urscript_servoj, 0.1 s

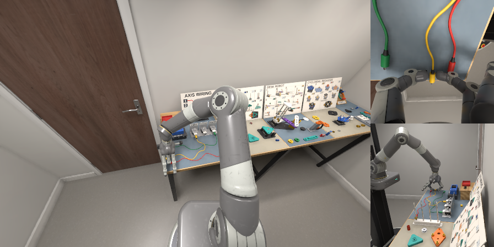R joints 3 48 43 110 -52 49 -143, 470 283 857, -9 5 -99, -97 -23 8, 15, tips 0 -21 157, 30 125 157, 0 18 160, -30 125 157. Torso joints 782. Camera 21 157 1654, 71 0 -71, 1 -100 0
servoj([0.0458, 0.8378, 0.7495, 1.9167, -0.9131, 0.8491, -2.5030])
rq_move(230)
set_thumb([0.000, -0.021, 0.157])
set_index([0.030, 0.125, 0.157])
set_middle([0.000, 0.018, 0.160])
set_ring([-0.030, 0.125, 0.157])
set_torso([0.782])

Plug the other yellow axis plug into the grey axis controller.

rq_move(245)
set_thumb([0.000, -0.016, 0.158])
set_middle([0.000, 0.013, 0.160])
set_ring([-0.030, 0.124, 0.157])
